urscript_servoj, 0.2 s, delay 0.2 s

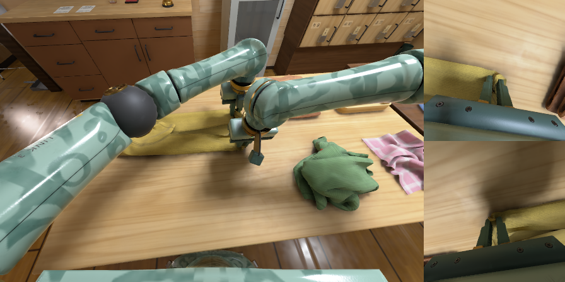R joints 113 32 -108 122 99 -86 112, 474 -95 17, 24 5 -97, -12 99 2, 11. L joints 94 -13 -77 49 99 -110 -78, 609 -84 17, 14 1 -99, 12 -99 0, 11. Torso joints 191. Base. Head 0 55. Camera 206 0 412, 57 0 -82, 0 -100 0
servoj([1.9727, 0.5585, -1.8819, 2.1350, 1.7207, -1.4985, 1.9494]) # right
rq_move(229) # right
servoj([1.6342, -0.2185, -1.3388, 0.8494, 1.7310, -1.9243, -1.3678]) # left
rq_move(230) # left
set_torso([0.191])
set_base([0.000, 0.000, 0.0000])
set_head([-0.0023, 0.9616])

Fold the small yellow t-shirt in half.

servoj([1.9705, 0.5363, -1.8855, 2.1196, 1.7313, -1.5026, 1.9548]) # right
rq_move(241) # right
servoj([1.6251, -0.1965, -1.3410, 0.8772, 1.7280, -1.9213, -1.3633]) # left
rq_move(241) # left
set_base([0.000, 0.000, 0.0002])
